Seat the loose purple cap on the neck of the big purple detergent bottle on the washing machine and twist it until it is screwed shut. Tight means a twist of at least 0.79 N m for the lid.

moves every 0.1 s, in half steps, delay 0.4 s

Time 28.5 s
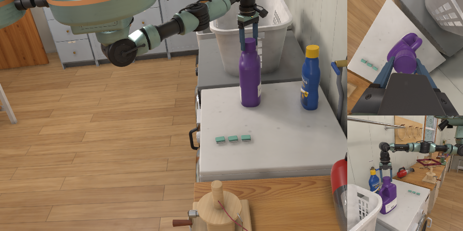C533 R556669622500600500584500554057e504609568

hold
hold
hold
hold
hold
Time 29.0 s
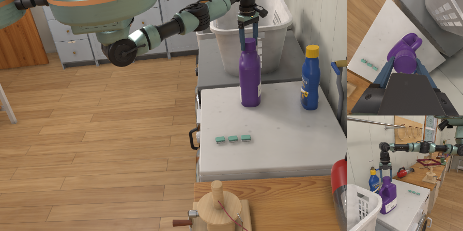C533 R556669622500600500584500554057e504609567

hold
hold
R498498499500500500520
hold
hold
hold
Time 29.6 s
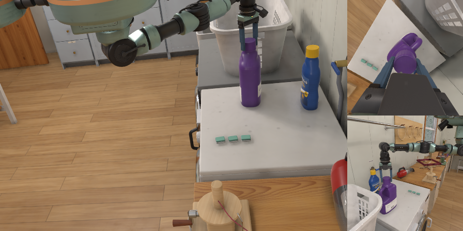C533 R556669622500600500584500554057e504609567

R501498498500500500500
R499480497
R495462496
R492454494
R490454493
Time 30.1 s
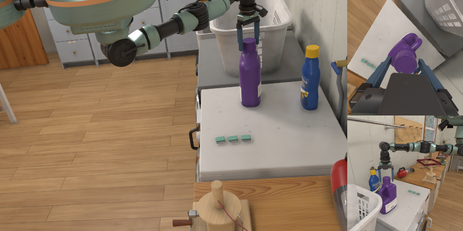C533 R556668622500600500584500555077e504609567

R485456489
R477458483500500500500
R473460478
R468462474
R465464472
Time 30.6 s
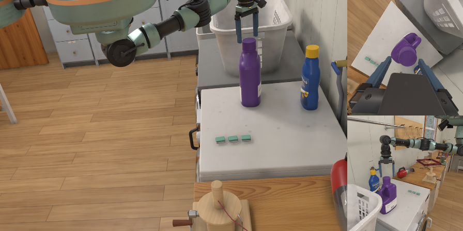C533 R553656621500600500584500555077e506603562

R471472477
R484486488
hold
hold
R502500501
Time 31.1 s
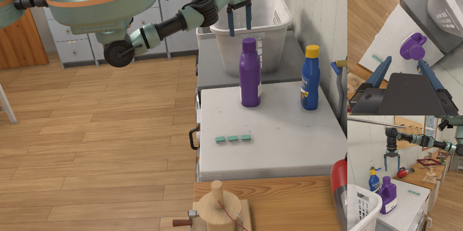C533 R545647614501600500584499554077e511598548

hold
hold
R500500500
hold
hold
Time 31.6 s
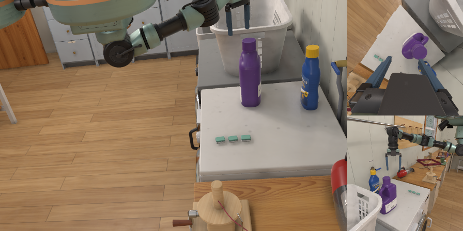C533 R545646613501600500584500555077e511598548

hold
hold
hold
hold
hold
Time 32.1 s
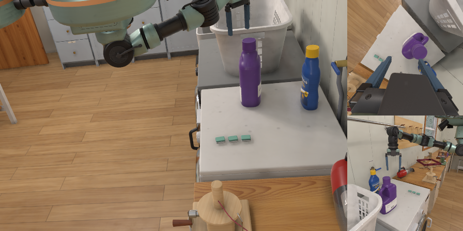C533 R545646613501600500584500554077e511598548

hold
hold
hold
hold
hold
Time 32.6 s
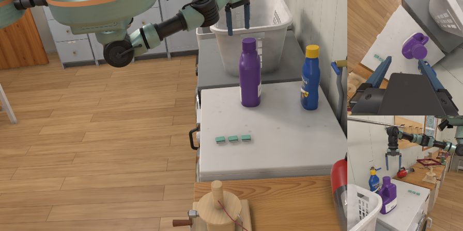C533 R545646614501600500584500554077e511598548

done
